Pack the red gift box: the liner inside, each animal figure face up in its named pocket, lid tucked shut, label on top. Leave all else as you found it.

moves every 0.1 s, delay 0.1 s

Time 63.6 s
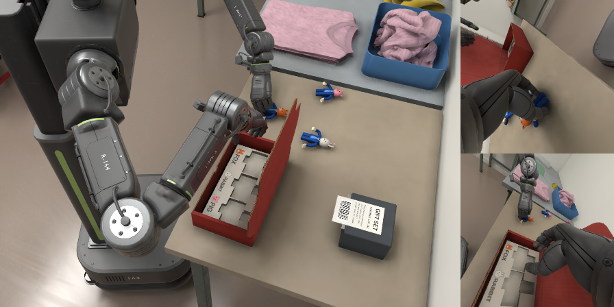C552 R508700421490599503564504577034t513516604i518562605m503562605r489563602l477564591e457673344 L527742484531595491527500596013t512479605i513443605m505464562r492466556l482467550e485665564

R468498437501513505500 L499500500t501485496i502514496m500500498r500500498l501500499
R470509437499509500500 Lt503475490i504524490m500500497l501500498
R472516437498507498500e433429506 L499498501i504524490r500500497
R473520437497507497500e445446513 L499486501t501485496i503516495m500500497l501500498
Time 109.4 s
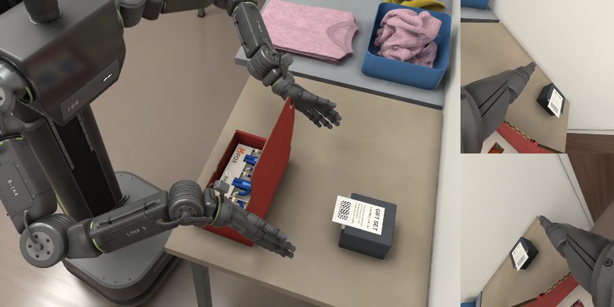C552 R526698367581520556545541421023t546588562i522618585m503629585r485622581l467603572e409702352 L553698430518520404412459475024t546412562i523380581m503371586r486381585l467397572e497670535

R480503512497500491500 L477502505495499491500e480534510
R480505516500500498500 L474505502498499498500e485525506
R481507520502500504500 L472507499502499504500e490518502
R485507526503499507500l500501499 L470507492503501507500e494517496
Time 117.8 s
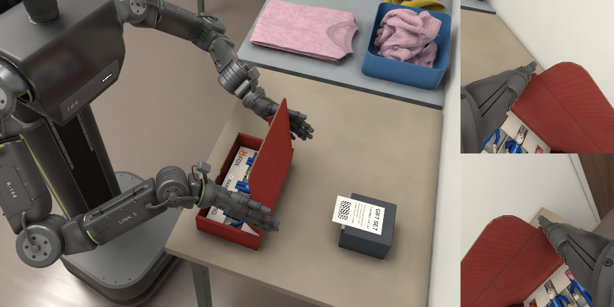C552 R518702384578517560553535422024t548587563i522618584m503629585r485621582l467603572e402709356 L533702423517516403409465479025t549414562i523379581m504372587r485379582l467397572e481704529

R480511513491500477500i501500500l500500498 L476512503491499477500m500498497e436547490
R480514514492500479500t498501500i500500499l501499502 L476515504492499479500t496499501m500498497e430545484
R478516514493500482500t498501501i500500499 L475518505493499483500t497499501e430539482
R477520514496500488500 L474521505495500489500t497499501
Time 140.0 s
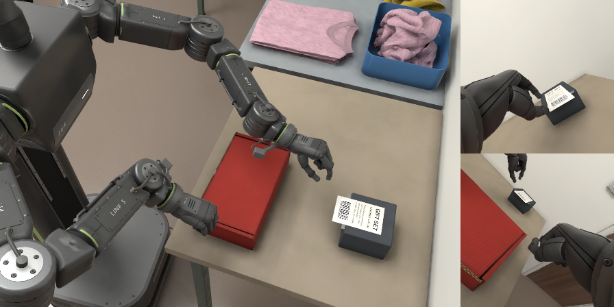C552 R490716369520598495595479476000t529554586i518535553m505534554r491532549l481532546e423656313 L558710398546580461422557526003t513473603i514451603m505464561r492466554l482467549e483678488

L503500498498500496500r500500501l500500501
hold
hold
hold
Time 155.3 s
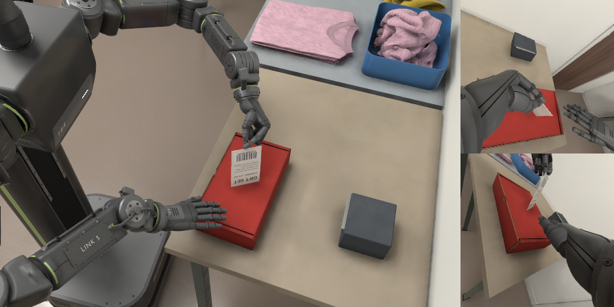C552 R477724373515599506592484537025t547587562i522620581m504629585r485621582l466605570e406659305 L511699413457540419413459527000t508460602i518462604m505464559r492466552l482467547e472677521

hold
hold
Lt502503501i499498501m500500501r500500501l500500501
Lm500500502r500500502
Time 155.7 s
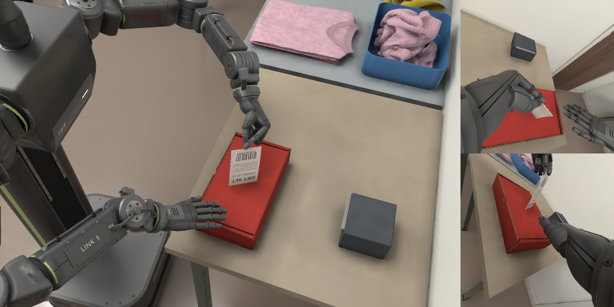C552 R477724373515599506592484537025t547587562i522620581m504629585r485621582l466605570e406659305 L511699413457540419413459527000t508460602i518461604m505464558r492466551l482467546e472677521

Li499497501m500500502l500500502
Lm500500502r500500502
Li500498501
L499498498500503500500t502495498i501508496m500499500
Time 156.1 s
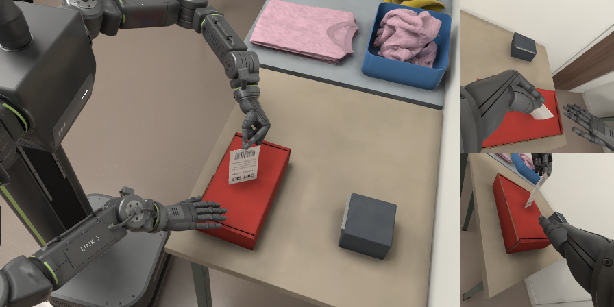C552 R477724373515599506592484537025t547587562i522620581m504629585r485621582l466605570e406659305 L511699413457540419413459527000t509462603i517460605m505464560r492466553l482467548e472677521

L498495493500510500500t503494498i501509496m500500498r499500498l500500498
L498493487500516500500t502495499m500500497
L497493483500519500500t502497500i498502500r500500498
L495495481500521500500m500500497r500500498l501499498
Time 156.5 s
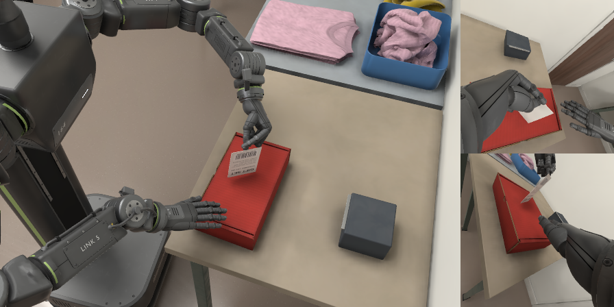C552 R477724373515599506592484537025t547587562i522620581m504629585r485621582l466605570e406659305 L510698411447540425416459537000t510458602i519466602m505463558r491466552l482467547e474677518

L494496480500521499500r500499498e514502467
L494498480500521499500t503497499i498504498m500500499r500499499e513502465
L494498480500521500500t504496499m500500501l500500501e512501463
L494499480500521500500t504499500i499501499m500500501l500500501e512501459
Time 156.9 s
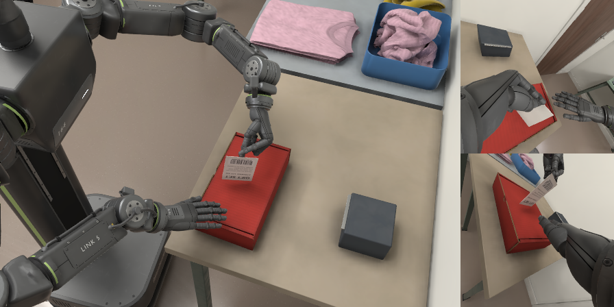C552 R477724373515599506592484537025t547587562i522620581m504629585r485621582l466605570e406659305 L509697405431540440427459556000t508460603i517465603m505463556r492465550l482466545e478678508

L494499480500521500500t504499500e511498458
L494499483500518500500
Lt504498500
L497499496i501501500
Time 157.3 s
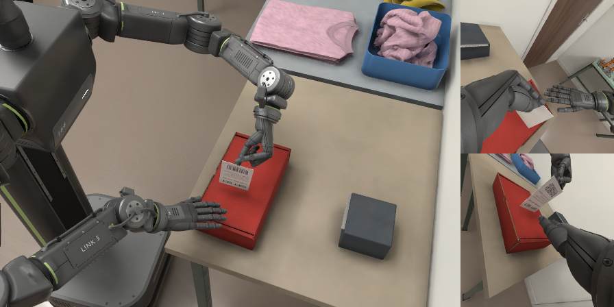C552 R477724373515599506592484537025t547587562i522620581m504629585r485621582l466605570e406659305 L507697399419540457442459571000t508461603i516465603m505463557r492465550l482466546e482678495

hold
L499499501
Lt503499500
Li500501500
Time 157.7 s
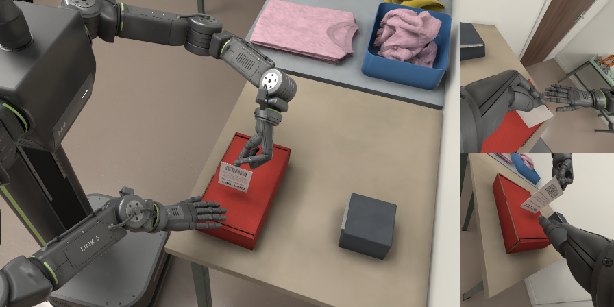C552 R477724373515599506592484537025t547587562i522620581m504629585r485621582l466605570e406659305 L506697398418540459444459572000t508460603i518465603m505463557r492465550l482466546e482678492

hold
hold
hold
hold
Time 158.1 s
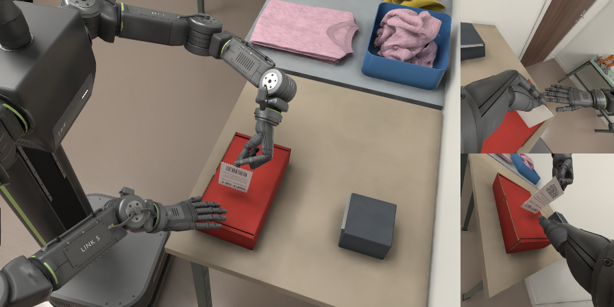C552 R477724373515599506592484537025t547587562i522620581m504629585r485621582l466605570e406659305 L506697398418540459444459572000t508460603i518465603m505463557r492465550l482466546e482678492

hold
hold
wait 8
Lt502499500
hold
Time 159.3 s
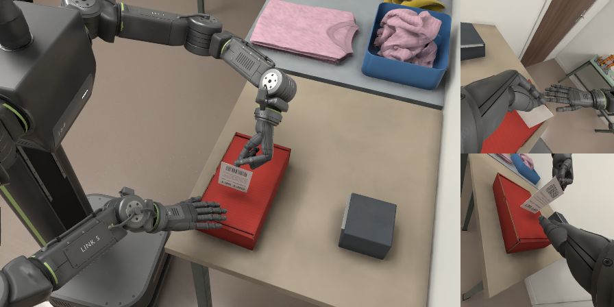C552 R477724373515599506592484537025t547587562i522620581m504629585r485621582l466605570e406659305 L506697398418540459444459572000t508460603i518465603m505463557r492465550l482466546e482678492

Li500501500
hold
Lt502499499
hold
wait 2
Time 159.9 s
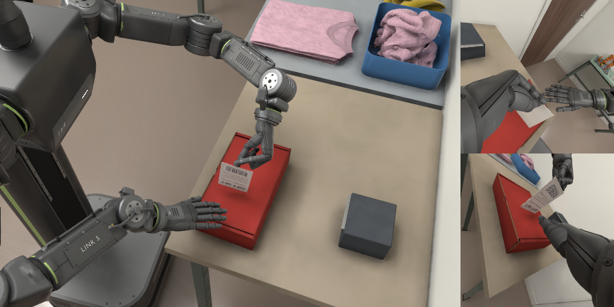C552 R477724373515599506592484537025t547587562i522620581m504629585r485621582l466605570e406659305 L506697398418540459444459572000t508460602i518465603m505463557r492465550l482466546e482678492

hold
hold
hold
hold
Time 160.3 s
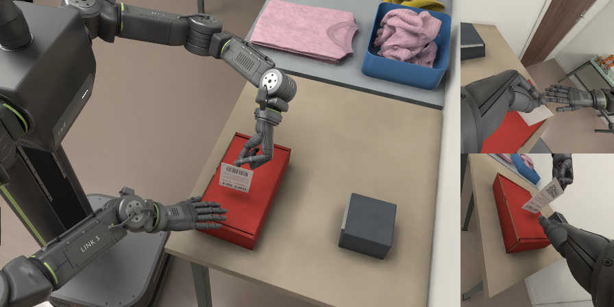C552 R477724373515599506592484537025t547587562i522620581m504629585r485621582l466605570e406659305 L506697398418540459444459572000t508460602i518465603m505463557r492465550l482466546e482678492

hold
hold
hold
hold
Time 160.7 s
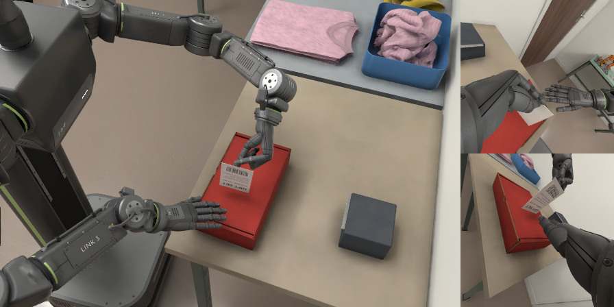C552 R477724373515599506592484537025t547587562i522620581m504629585r485621582l466605570e406659305 L506697398418540459444459572000t508460602i518465603m505463557r492465550l482466546e482678492

hold
hold
hold
hold
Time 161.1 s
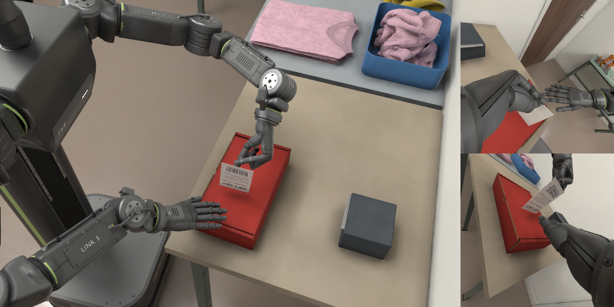C552 R477724373515599506592484537025t547587562i522620581m504629585r485621582l466605570e406659305 L506697398418540459444459572000t508460602i518465603m505463557r492465550l482466546e482678492

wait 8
Li501500500
hold
hold
hold
Li500499500
Li499499500
hold
Lt502499500
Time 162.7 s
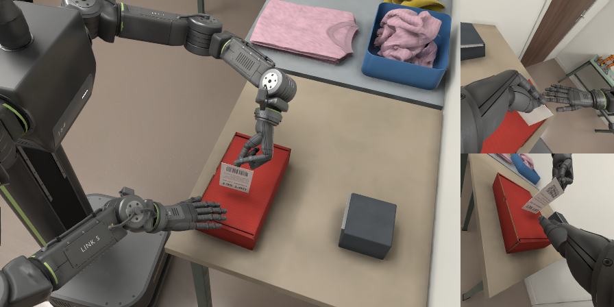C552 R477724373515599506592484537025t547587562i522620581m504629585r485621582l466605570e406659305 L506697398418540459444459572000t508460602i518465603m505463557r492465550l482466546e482678492

Lt502499500i501500500
hold
hold
hold
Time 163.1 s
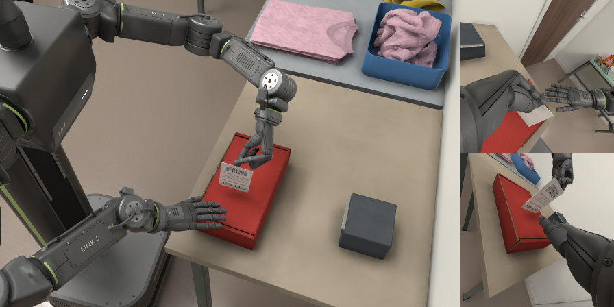C552 R477724373515599506592484537025t547587562i522620581m504629585r485621582l466605570e406659305 L506697398418540459444459572000t508460602i518466602m505463557r492465550l482466546e482678492

hold
hold
hold
Li500499500
hold
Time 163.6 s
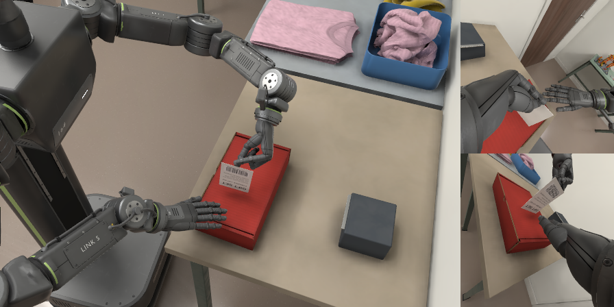C552 R477724373515599506592484537025t547587562i522620581m504629585r485621582l466605570e406659305 L506697398418540459444459572000t508460602i518466602m505463557r492465550l482466546e482678492

hold
hold
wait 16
L502502500499504500500
L504505501499508500500
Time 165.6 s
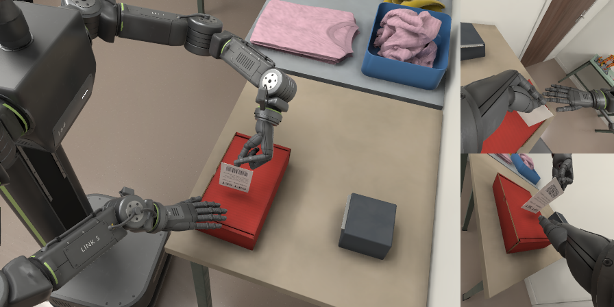C552 R477724373515599506592484537025t547587562i522620581m504629585r485621582l466605570e406659305 L506697398418540459444459572000t508460602i518466602m505463557r492465550l482466546e482678492

L505507502499508500500
L504507505500506500500e502497489
L504505508e501496497
L504503511500500500500e501495504
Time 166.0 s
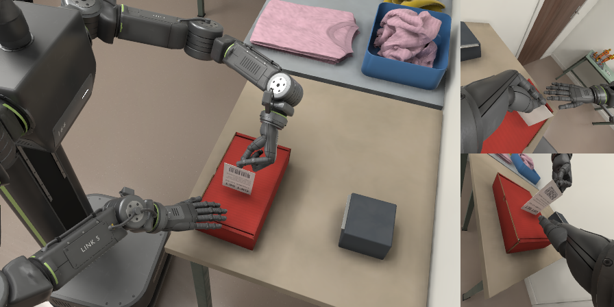C552 R477724373515599506592484537025t547587562i522620581m504629585r485621582l466605570e406659305 L508699398415539465450460576000t508460602i518466602m505463557r492465550l482466546e483678488

L504503513500498500500e500497509
L503502515500497500500
L504502517500496499500
L504503518500496500500
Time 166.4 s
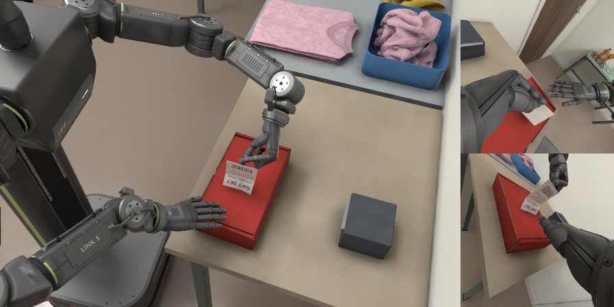C552 R477724373515599506592484537025t547587562i522620581m504629585r485621582l466605570e406659305 L510700402415539464449459576000t508460602i518466603m505463557r492465550l482466546e483677491

L504504519500496500500
L504505519500496500500
L504506520500496500500
L504507520500497500500
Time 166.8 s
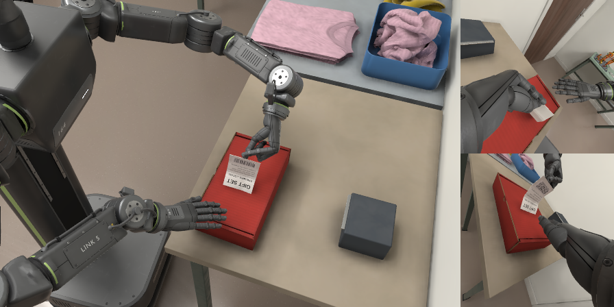C552 R477724373515599506592484537025t547587562i522620581m504629585r485621582l466605570e406659305 L511702408417540460445459573000t508460602i518466603m505463557r492465550l482466546e482678496

L504508521500497500500
L504508519500497500500
L502506514
hold
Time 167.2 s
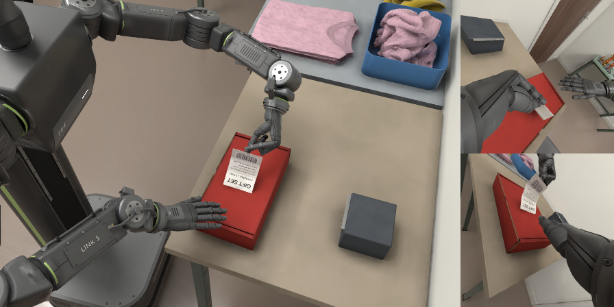C552 R477724373515599506592484537025t547587562i522620581m504629585r485621582l466605570e406659305 L513704414419540457442459571000t508460602i518466603m505463557r492465550l482466546e480679502

hold
hold
hold
hold
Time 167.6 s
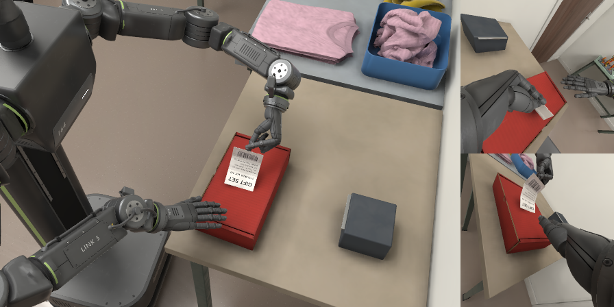C552 R477724373515599506592484537025t547587562i522620581m504629585r485621582l466605570e406659305 L513705416419540456442459570000t508460602i518466603m505463557r492465550l482466546e479680503

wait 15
Li499500500
hold
hold
hold
hold
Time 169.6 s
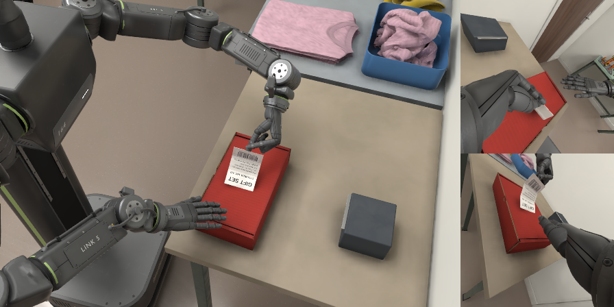C552 R477724373515599506592484537025t547587562i522620581m504629585r485621582l466605570e406659305 L513705416419540456442459570000t508460602i518465603m505463557r492465550l482466546e479680503

hold
hold
hold
hold
hold
Li501500500
hold
hold
hold
hold
hold
Li499500500
hold
hold
hold
hold
hold
Li500501500
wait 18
R504502514500501500500 L501505505499500499500
R509505527500502500500 L502510510499501498500
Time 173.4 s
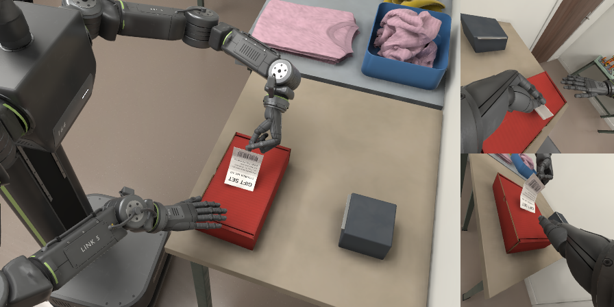C552 R477724373515599506592484537025t547587562i522620581m504629585r485621582l466605570e406659305 L513705416419540456442459570000t508460602i518465603m505463557r492465550l482466546e479680503

R514507539500502500500 L503514515499501497500
R517508544500503500500e548513522 L504515516499501497500
R517508546500503500500e551513529 L504515515499501497500
R517508546500503499500e548514531 L503515513499502498500
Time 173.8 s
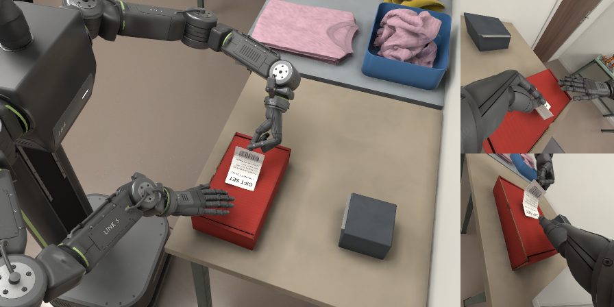C552 R482727385514599506593485534025t547587562i522620581m504629585r485621582l466605570e418662310 L515710420420541456441462572000t508460602i518465603m505463557r492465550l482466546e478681504

R516509544500503499500e544515533 L502515512
R514511539500503499500 L502514511
R510513529 L500510508500501499500
R507515518 L500505505
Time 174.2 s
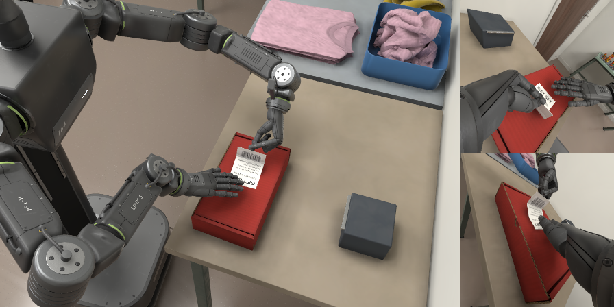C552 R488730399515599505594485531025t547587562i522620581m504629585r485621582l466605570e433667320 L516715424420542457442463573000t508460602i518465603m505463557r492465550l482466546e477683505

R504517510 Lt502503501i499493502m500500501r500500502l500501501
R502517506 L499500500t502500500i500501500
R500513503 Lm500500501
Lt502499500i500499500r500500499
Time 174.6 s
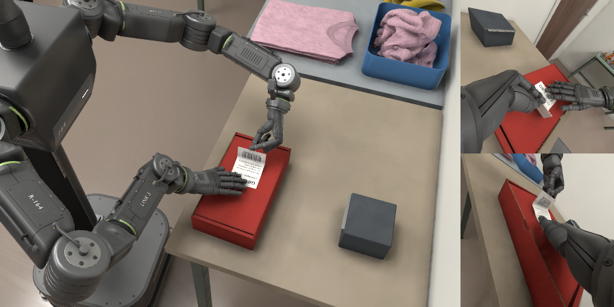C552 R490736403515599505594484530026t547587562i522620581m503630584r485622582l466605570e437672325 L516716425420543458442464573000t508460602i518463604m505463558r492465552l482467547e477684505

Lt502503501i499495502m500500501r500501500
Li499494502m500500502r500501501l501500501
Ri501499502 Lt502502501m500500502r500501502l501500502
Rm501497504r501499502 Li500497501m500500502r500500502
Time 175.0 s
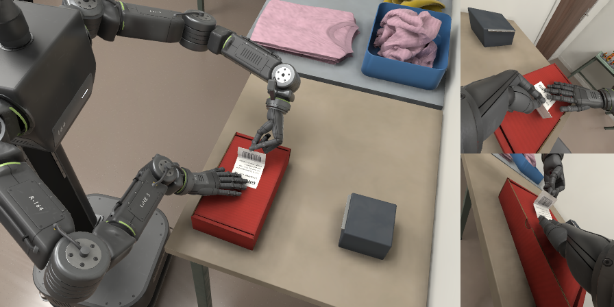C552 R489737403517598505594483530027t547587562i522621580m503632582r485622581l466605570e436673326 L516716425420543458442464573000t508461602i517462604m505463560r492466553l482467548e477684505

Rm501496505 Ll500500501
Lm500500501
Ri500498502m502496505r501500500 Lt502502501i500497501r500500501
Ri500497502m502496505r501499501 Ll500500501
Ri501498502m502495505
